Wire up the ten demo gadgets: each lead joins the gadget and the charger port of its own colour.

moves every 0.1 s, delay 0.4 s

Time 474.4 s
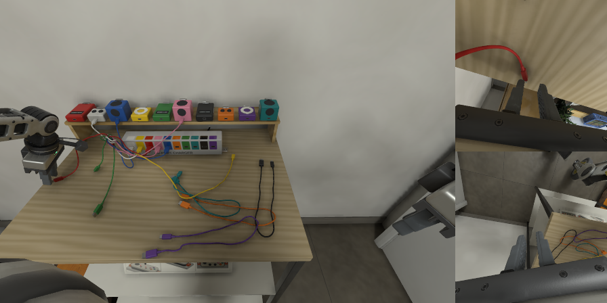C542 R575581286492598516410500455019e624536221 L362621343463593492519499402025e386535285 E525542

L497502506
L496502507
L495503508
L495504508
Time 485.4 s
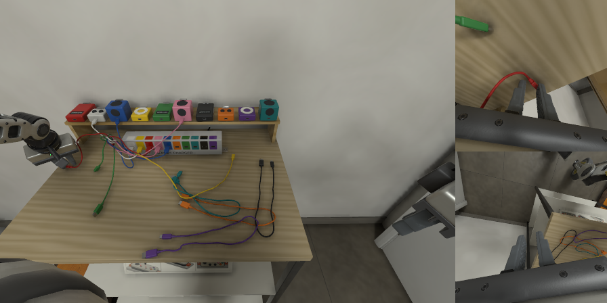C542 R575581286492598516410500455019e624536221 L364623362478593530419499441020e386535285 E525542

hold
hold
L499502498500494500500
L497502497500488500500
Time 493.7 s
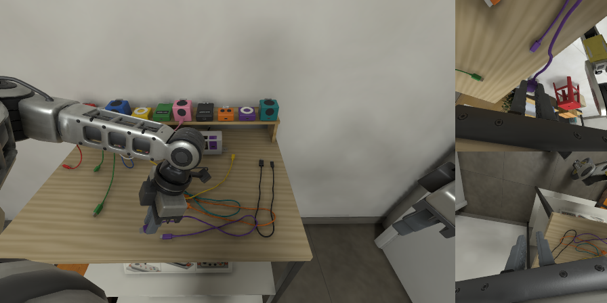C542 R575581286492598516410500455019e624536221 L458603299458586472554500416015e411539311 E525542

L510492514500464500500
L510494514500464500500
L510496514500464501500
L511498515500464501500
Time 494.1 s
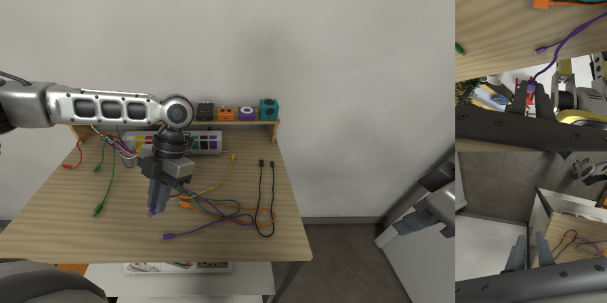C542 R575581286492598516410500455019e624536221 L462596305478586454590500457015e406536308 E525542

L512499515500464500500
L512500515501463500500e488497489
L511501515501463500500e487495488
L511502516500464500500
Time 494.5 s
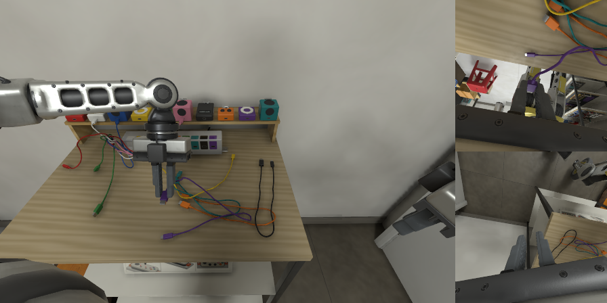C542 R575581286492598516410500455019e624536221 L466594312504586449599501510015e402536304 E525542

L511502517500464500500
L510502518500463500500
L510503517500463500500
L509504518500464500500
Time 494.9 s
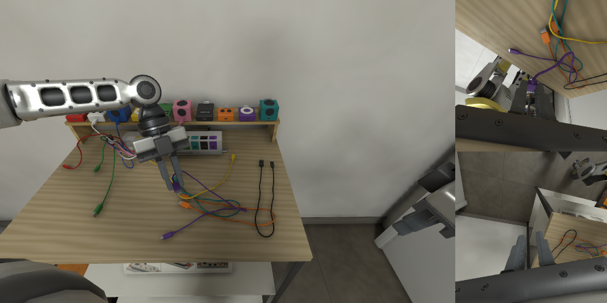C542 R575581286492598516410500455019e624536221 L471595319530586459579501561015e397535299 E525542

L509504519501464500500
L509505519500463500500
L508505519500463500500
L508506519500463500500
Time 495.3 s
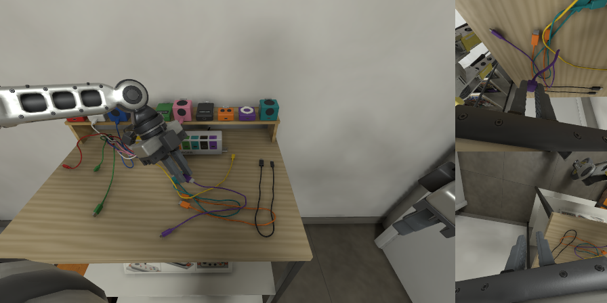C542 R575581286492598516410500455019e624536221 L476596326547586481536501593015e393535295 E525542

L508506519500463500500
L507506519500463500500
L506506520500463500500e512501514
L506507521500463500500e516502518
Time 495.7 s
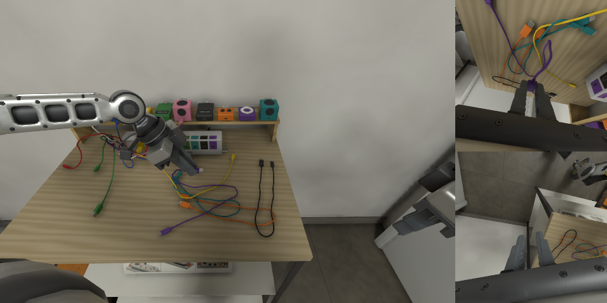C542 R575581286492598516410500455019e624536221 L479598335550586509482500598015e392535293 E525542

L506507521501463500500
L506507521501462500500
L506507522501462500500
L506509523500463500500
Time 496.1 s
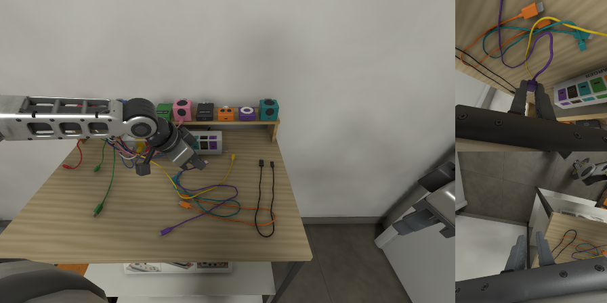C542 R575581286492598516410500455019e624536221 L482601343538586533434500575015e396536299 E525542

L506512526500464500500
L506516528500468500500e539511521
L506521530501481500500e530509514
L504525530501493500500
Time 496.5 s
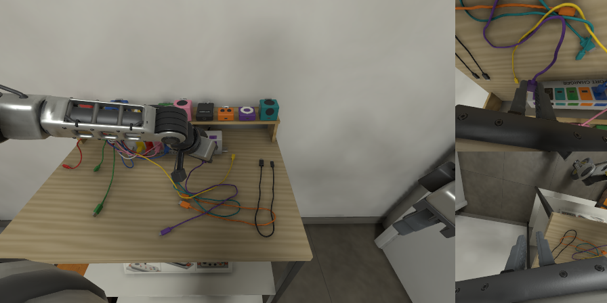C542 R575580286492598516410500455019e624536221 L485604353514586549404499529015e409541309 E525542

L502522524
L501515516
L500507508
hold
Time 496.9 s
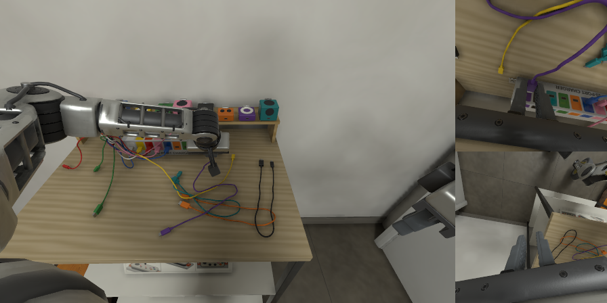C542 R575581286492598516410500455019e624536221 L487614365498586551400499498015e422546316 E525542

hold
hold
L499498504
L499496509
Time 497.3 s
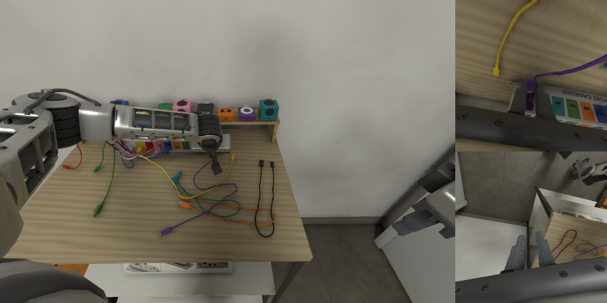C542 R575581286492598516410500455019e624536221 L487618370498586552400499498015e425548316 E525542

L499496510
L500498508
L500499508
L500500508
L500500510
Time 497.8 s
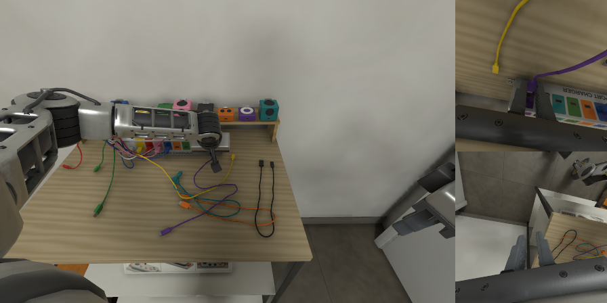C542 R575581286492598516410500455019e624536221 L487617372498586552400499498015e425548316 E525542

L499500514
L499501515
L499501514
hold
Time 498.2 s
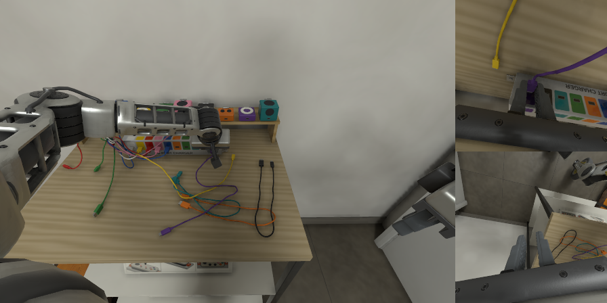C542 R575581286492598516410500455019e624536221 L487616375498586551400499498015e426548317 E525542

hold
hold
L499502507
L499503502
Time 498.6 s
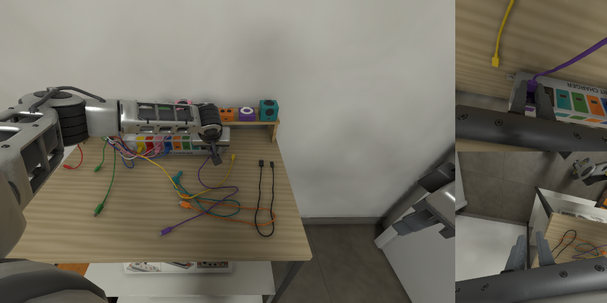C542 R575581286492598516410500455019e624536222 L487616377498587550400499498015e427548318 E525542

L499503500
L499503499
hold
hold
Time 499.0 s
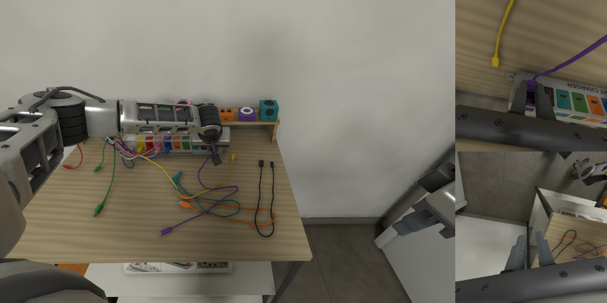C542 R575581286492598516410500455019e624536221 L487616376499586551400499498015e426548317 E525542

hold
L499503500499500500510
L499503501499500500509
L499501501
L500495498
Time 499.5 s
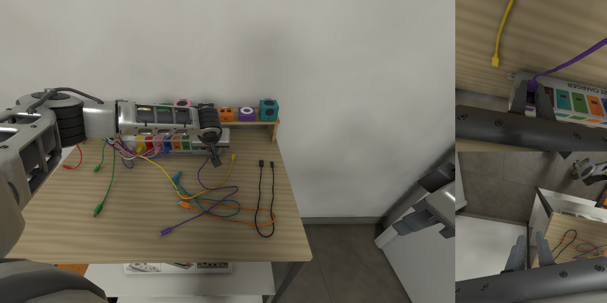C542 R575581286492598516410500455019e624536221 L487616376499585552400500498015e426548317 E525542

L500485492e494490500
L500477488500502500500
L502474487500514500500
L504476487500528500500
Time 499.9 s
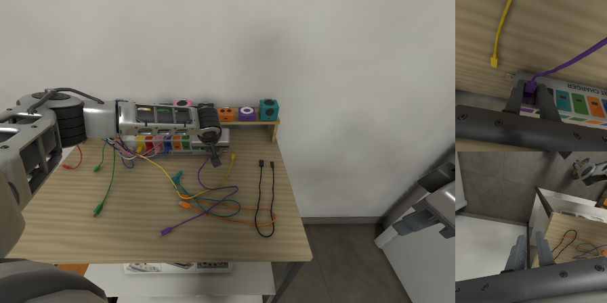C542 R575581286492598516410500455019e624536221 L487616375499586551400500498025e426548317 E525542

L505479488499536500500
L505483489499538500500
L505486488500539500500
L503488486500539500500
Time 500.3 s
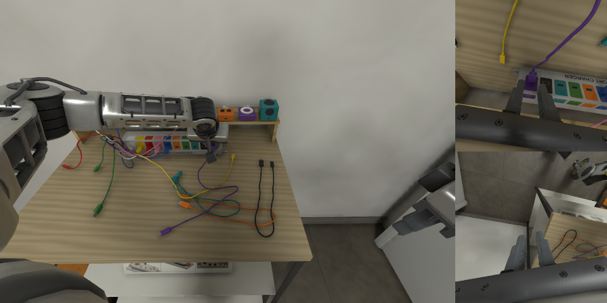C542 R575581286492598516410500455019e624536221 L488606370510586551402500519024e418542314 E525542

L501490483500539500500
L500492480500539500500e488494492
L499494476499539500500e490495493
L497495472499539500500
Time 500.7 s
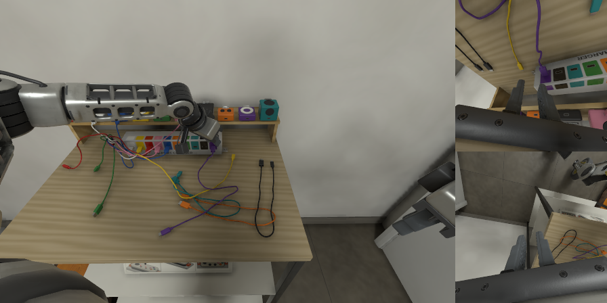C542 R575581286492598516410500455019e624536221 L490599364535586537428500569024e409539309 E525542

L495497469500540500500
L494499467500540500500
L492501464500539500500
L491501462500539500500
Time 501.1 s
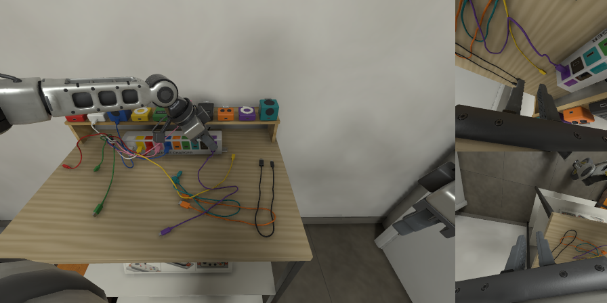C542 R575581286492598516410500455019e624536221 L489596354549586511477501597024e404537306 E525542

L489502461500539500500
L489503461500539500500e502498502
L488504462500539500500
L487503465500539500500
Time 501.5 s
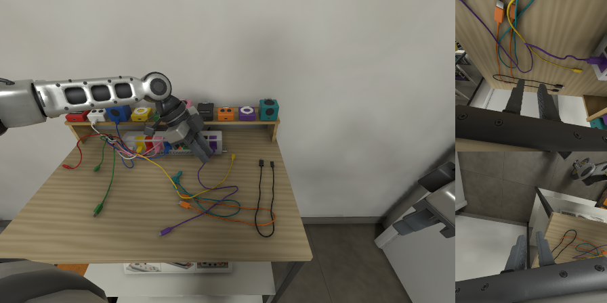C542 R575581286492598516410500455019e624536221 L486596339547586482535500594024e403538305 E525542

L485504468499539500500
L485504472500539500500
L485504475500539500500
L484503479500539500500
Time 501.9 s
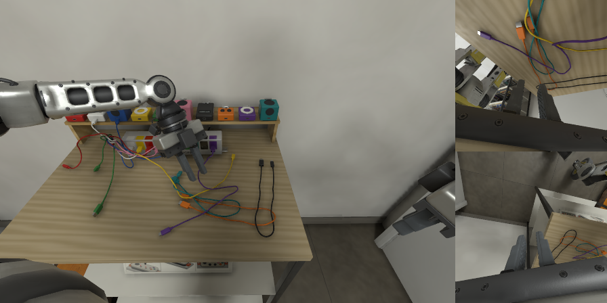C542 R575581286492598516410500455019e624536221 L480597323530586459581500559024e405538306 E525542

L484504483500539500500e512500508
L484504486500538500500e510498507
L483504490500538500500e511498507
L483505493500538500500e510500506
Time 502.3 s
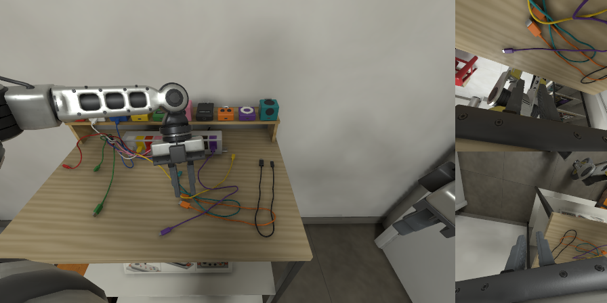C542 R575581286492598516410500455019e624536221 L474599312502586449600500504024e408540309 E525542

L484507496500538500500
L485510497500537500500
L486516497500530500500
L489521497500521500500
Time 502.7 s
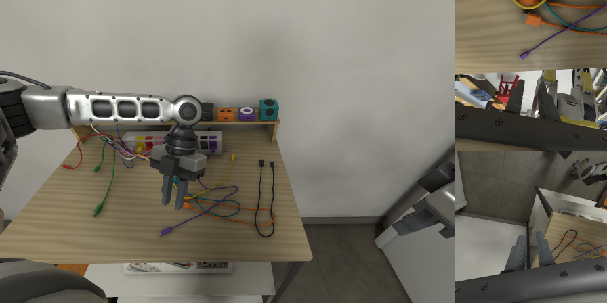C542 R575581286492598516410500455019e624536221 L466601307474586456586500449024e413540312 E525542

L493522498500511500500
L497519499
L499511500
hold
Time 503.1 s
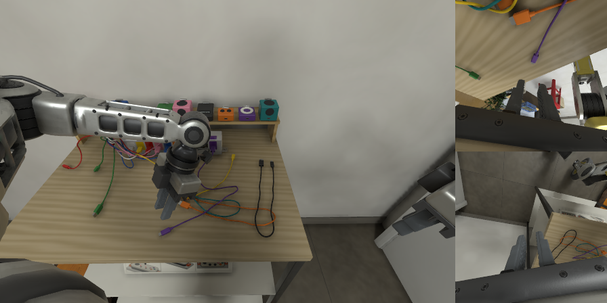C542 R575581286492598516410500455019e624536221 L461607306458586472555500417024e415542313 E525542

hold
L500500500
L500501500
L502507500
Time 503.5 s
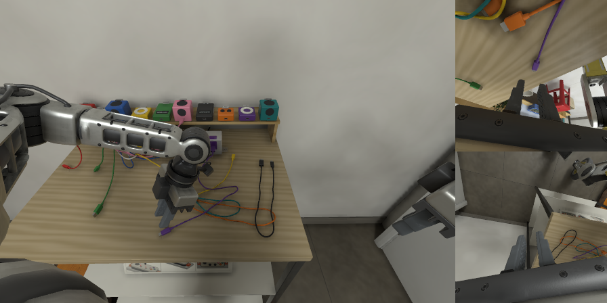C542 R575581286492598516410500455019e624536221 L460613305457586473553500415024e415544312 E525542

L504514501500499500500
L504523501
L502527500500499500500
L501522500
L500513500
L500506500
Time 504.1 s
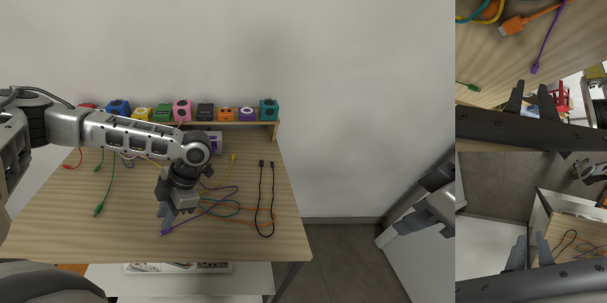C542 R575581286492598516410500455019e624536221 L461617306457586473554500416024e417547313 E525542

hold
hold
L500500500500500499476
hold
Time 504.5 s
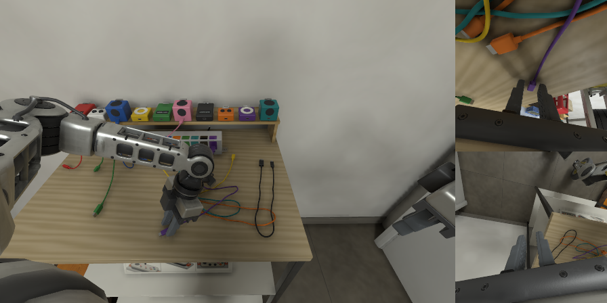C542 R575581286492598516410500455019e624536221 L461625306457586472554500416024e419550313 E525542

L500500500500500500500
hold
hold
hold
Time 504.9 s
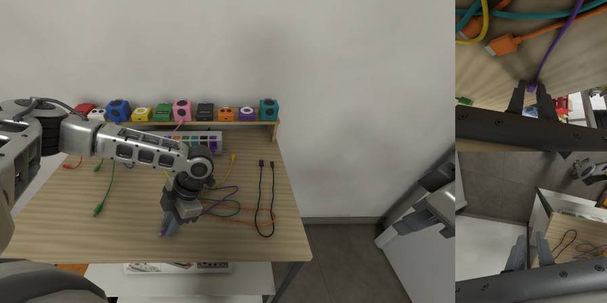C542 R575581286492598516410500455019e624536221 L461625306458586472554500416011e418550313 E525542

L504487497
L510473494500499500500
L521464489500494500500e509488507
L532462485500488500500
L540467484500477500500
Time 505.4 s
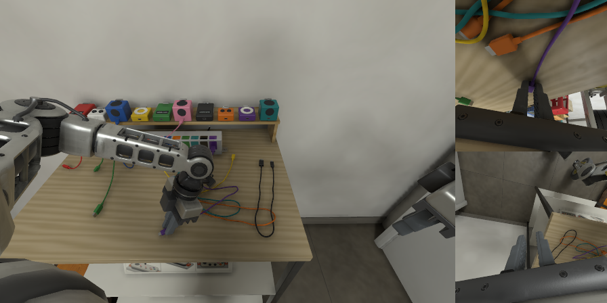C542 R575581286492598516410500455019e624536221 L461625305457586472554500416011e418549313 E525542

L542475484499467501500
L543481487499463500500
L542485491500462500500e509499503
L541488497500462500500e506496503
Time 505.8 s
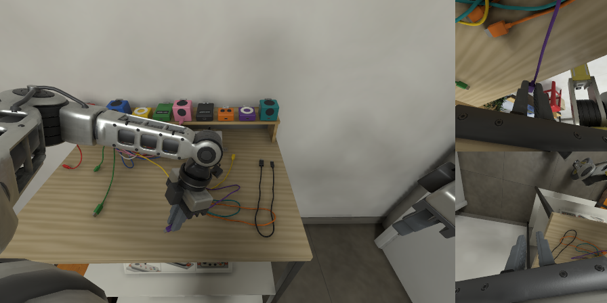C542 R575581286492598516410500455019e624536221 L472609301462587468565500424011e424545316 E525542

L540490502500462500500
L538492507500462500500
L537492511500462500500
L536493515500462500500
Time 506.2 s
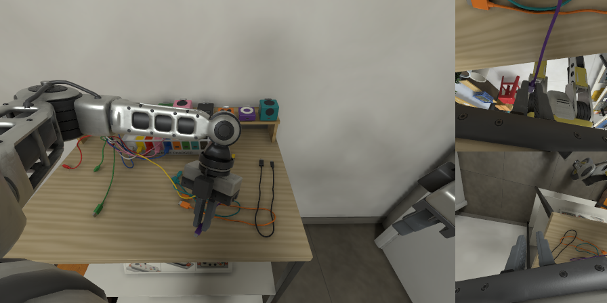C542 R575581286492598516410500455019e624536221 L490602296484586452595501469011e428545318 E525542

L535495518500462500500
L532496522501462500500e501495501
L529495526500462500500
L524495530500462500500
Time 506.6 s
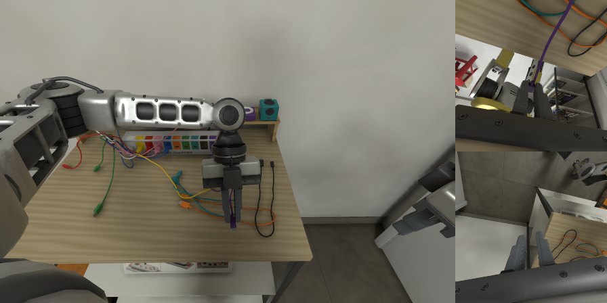C542 R575581286492598516410500455019e624536221 L507597299512586451597501525011e429545318 E525542

L520496534500462500500
L516495538501462500500
L512495541501462500500
L507496545500462500500e500492501
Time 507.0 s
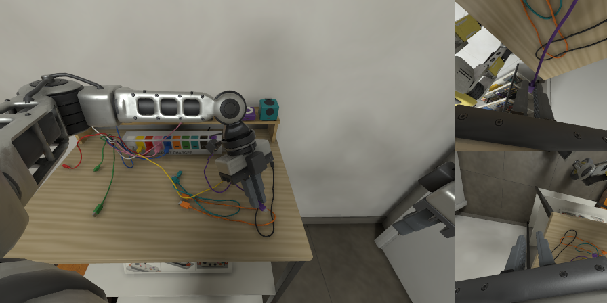C542 R575581286492598516410500455019e624536221 L520595310536586465568501573011e429543319 E525542

L503496548500462500500e503490502
L499496551500462501500
L496496551500462500500
L495497549500462500500
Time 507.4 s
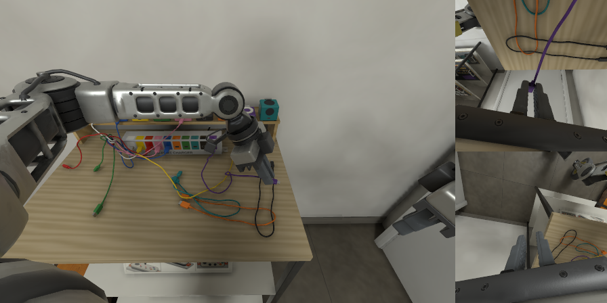C542 R575581286492598516410500455019e624536221 L527593326549586491518500598011e429541319 E525542

L494498545500462500500
L493500541501461501500
L492501536501461501500
L492503531500462500500e522499504
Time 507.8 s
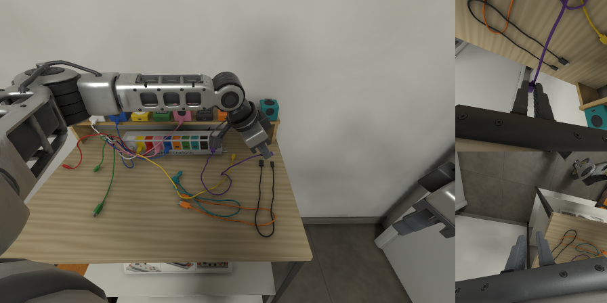C542 R575581286492598516410500455019e624536221 L526592348547587518463501593011e431539320 E525542

L492504526500462500500e523498503
L491506521501462500500e527500503
L491507519501464500500
L492509524500473500500
